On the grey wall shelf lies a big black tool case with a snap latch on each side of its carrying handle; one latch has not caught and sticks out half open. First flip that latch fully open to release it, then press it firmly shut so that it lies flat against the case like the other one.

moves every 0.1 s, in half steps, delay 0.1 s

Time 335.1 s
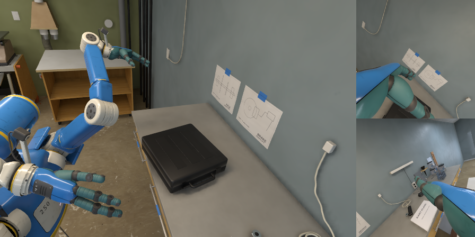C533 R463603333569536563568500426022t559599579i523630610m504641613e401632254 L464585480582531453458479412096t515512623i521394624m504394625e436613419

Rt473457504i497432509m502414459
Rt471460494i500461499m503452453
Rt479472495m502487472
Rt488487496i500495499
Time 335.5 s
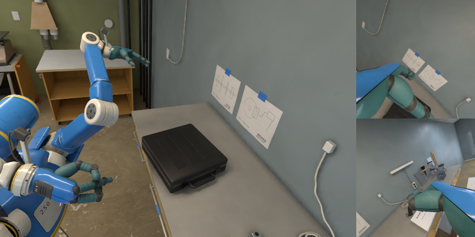C533 R463603333569536563568500426000t531554585i517555627m506544582e401632254 L464585480582531453458479412096t515512623i521394624m504394625e436613419

Rt494495496i500496499m500500495
R502502504500498500500t497498498 L500504500502502500500
R509512513498494500500t498498498i500495499 L506518499506506503500e498500486
R523528525496490502500 L518540498511510505500e493500473
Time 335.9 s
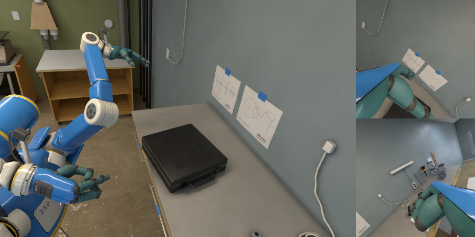C533 R463604334568536564568500427000t522545581i517551626m506544575e401633254 L465586479582532452457480412096t515512623i521394624m504394625e436614418

R542546541496482504500 L531566493519518508500e500508468
R554562552496476504500 L542588489525524513500e519528476
R564570561494472503500 L549600489526526515500e528538483
R566572562491472505500 L551602490527526513500e532544487
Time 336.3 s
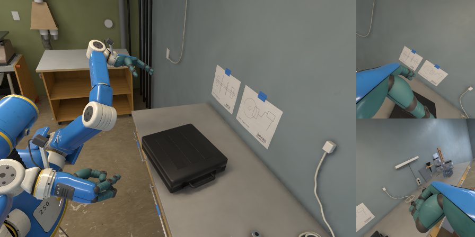C533 R471614342559539571577499437000t521544581i517548624m506544575e406635254 L471600477573544447447488416096t515512623i521394624m504394625e438618413

R563570563493472505500 L549602489527528513500e534546488
R561570563494472503500 L546602489529528513500e530544487
R561572563494472503500 L544600489529528513500e530548487
R560570561494472503500 L546600487529526513500e526548487
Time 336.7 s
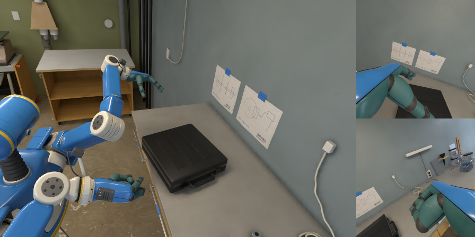C533 R485629355543545579588499453000t521544581i517548624m506544575e417639257 L481622475558560445432498426096t515512623i521394624m504394625e444627410

R562570561494472503500 L548600487527526513500e526552487
R564572561494472503500 L548602485527526513500e526558487
R564572561493472505500 L548600487528526515500e527564489
R563570563493472505500 L548602485528528515500e525566489
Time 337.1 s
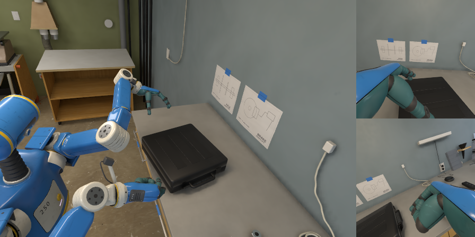C533 R497644367525550583596500471000t521544581i517548624m506544575e430646262 L490643472542575449420504440096t515512623i521394624m504394625e449638407

R563570563494472503500 L548600485529528513500e518558484
R561572563494472503500 L542598487527526511500e514554485
R561572563492472503500 L536590488525526511500
R561570563494474503500 L527584489523522511500
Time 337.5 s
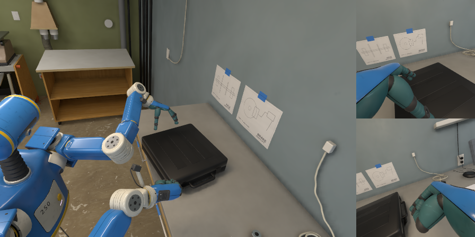C533 R509659379506555584600502491000t521544581i517548624m506544575e442653272 L499664469526587459410506457096t515512623i521394624m504394625e453649405

R563570565494474503500 L517582494521520510500e513568493
R563570565494472503500 L506576497517516508500e511564495
R561570563492472503500 L500562500
R552560556494478501500 L498546500504504502500
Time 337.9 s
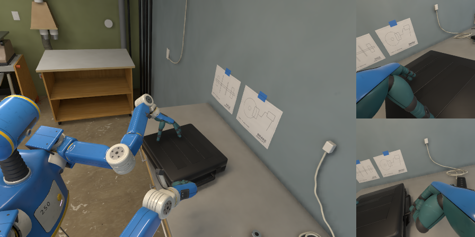C533 R522674392489559580599506510000t521544581i517548624m506544575e454663287 L502680468515594468405505470096t515512623i521394624m504394625e455661403

R536544540496484502500 L496536502
R520522522498490500500 L494532499
L498532500
R506502505 Lt497499500m498503501
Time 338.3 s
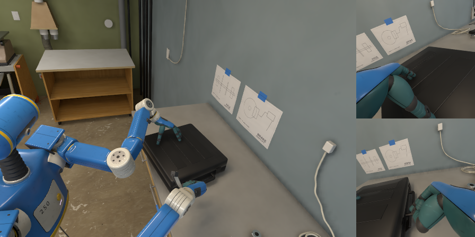C533 R528682399480560577598507520000t521544581i517548624m506544575e458668297 L502684468515594469404506471096t518513623i521394624m506390624e455663403

Lt496499500m497504502
Lt495498500m497505502
Lt494498500m497506502
Lm496506503
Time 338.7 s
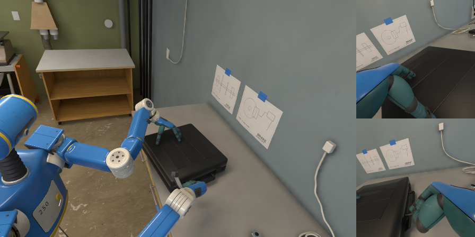C533 R528682398480560577598507520000t521544581i517548624m506544575e458668297 L502684468515594470404506471096t518514622i521394624m506390624e455663404

R505500507 Lt494497501m496507503
R509500509 Lt493496501
Lm497508503
L502532504m497509502
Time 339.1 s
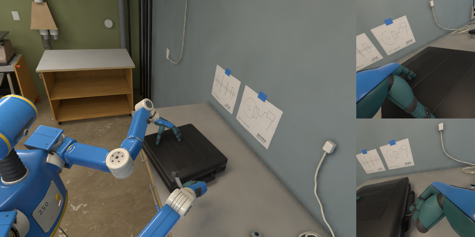C533 R529682399480560577598507520000t521544581i517548624m506544575e458668298 L502684468515594470404506471096t517513623i521394624m504391625e455663403

hold
Lt493496501m497510502
hold
R503504510 Lt493495501m498511502
R498510514 L500532504496500504500t493495501
R491520523 Lt493494501m498512502
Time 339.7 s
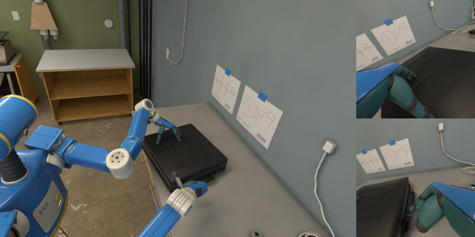C533 R529683399480560577598507520000t521544581i517548624m506544575e458668298 L502684468516594470405507471096t516514622i521394624m504391625e455663403

R483532530
R480544534 Lt492493501m498513502
R485552528 Lm498513503
R494550517 Lm498514503
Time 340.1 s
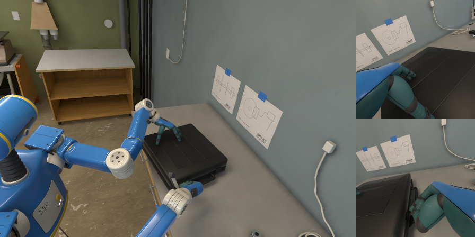C533 R525691404480560577598507520000t521544581i517548624m506544575e459671298 L502683468515594470405506471096t516514622i521394624m504391625e455663403

R503548508 Lt492492502
R506540505
R506532505i500499500 Lm499514503
R506522505 Lt492492501m499515502
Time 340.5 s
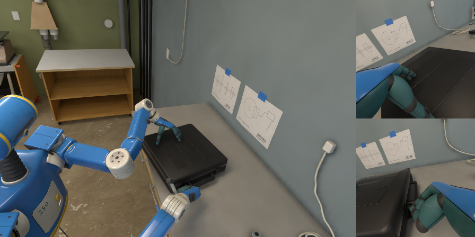C533 R525699404480560577598507520000t521544581i517548624m506544575e458675298 L502683467516594470405507471096t516513623i521394624m504392625e455663403

Ri500498500
R503504506i500501500 Lt492491501m499515502
Lm499515502
Ri500499500 Lm499515502
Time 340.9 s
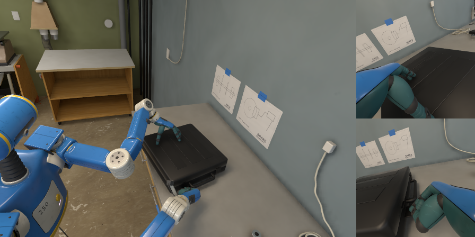C533 R525700404480560577598507520000t521544581i517547624m506544575e458676298 L502683467516594470405506471096t516514622i521394624m504393625e455663403

Ri500501500 Lt492490502
Lt492490502m499515502
Ri500501500 Lt492489502
R503504508i500501501
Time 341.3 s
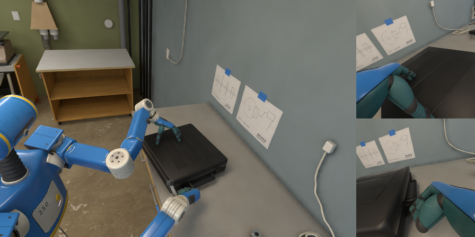C533 R525700404480560577598507520000t521544581i518547624m506544575e458676298 L502683467515594470405506471096t516513622i521394624m504394625e455663403

Ri500500501
Lm499514503
R505504509i499501500 Lt491491501
hold
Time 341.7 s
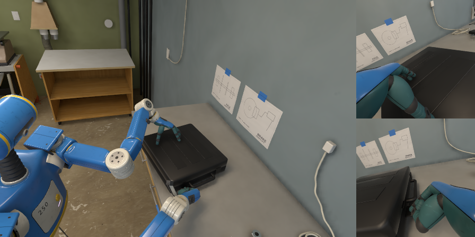C533 R524700404480560577598507520000t521544580i518546624m506544575e458676298 L502683467516594470405506471096t516513623i521394624m504395625e455663403

Ri499502501 Lt491493500
Lm498511502
Ri499503501
Ri499503501 Lt490493500m498510502
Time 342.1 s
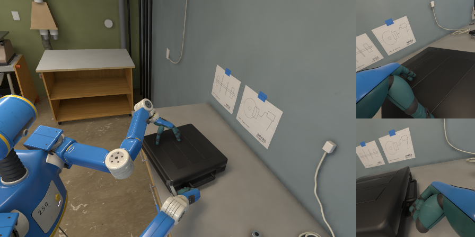C533 R524700404480560577598507520000t521544580i517547624m506544575e458676298 L501683467516594470405507470096t515512623i521394624m504396626e455663403

L505534507
Ri499503501 Lt489494500m498510502
hold
Lm498509502
Ri499503501 Lt490494500
Lt491494500
Ri499504501 Lt492494500m499508501
Lt493494500m499507501
Lt496494500
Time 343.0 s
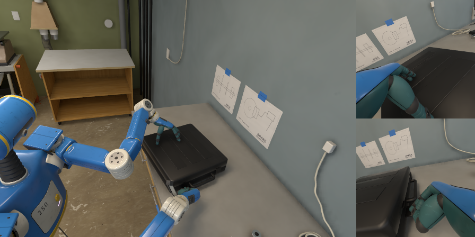C533 R524700404480560577598507520000t521544580i517547624m506544575e458676298 L502683467516594470405507470096t515513622i521394624m504396626e455663403

Lm499506502
R505504509 Lt499495501
Ri499505502 Lm498505502
Lt496495501
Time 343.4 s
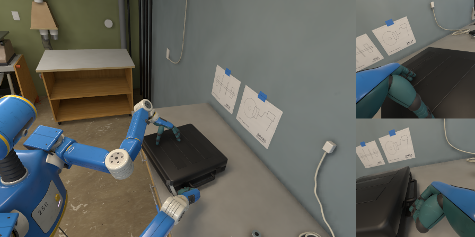C533 R524700404480560577598507520000t521544580i517547624m506544575e458676298 L502684467517594470405508470096t516512622i521394624m505396625e455663403

Lt496495501m498504502
R505508509 Lm497504502
Ri499503501
R505494509 Lt497496501m497503502
R507480507 Lt496496501
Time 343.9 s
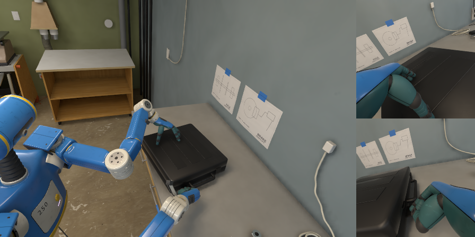C533 R524700404480560577598506520000t521544580i517549625m506544575e458676298 L501683467517594470405508471096t517511622i521394624m505395625e455663403

R515476496i500501500 Lt498496501
R525488479i500498499 Lt496496501m497502502
R528512469i500497499 Lt497496501
R525534473i500497499 Lt500496500m496501501
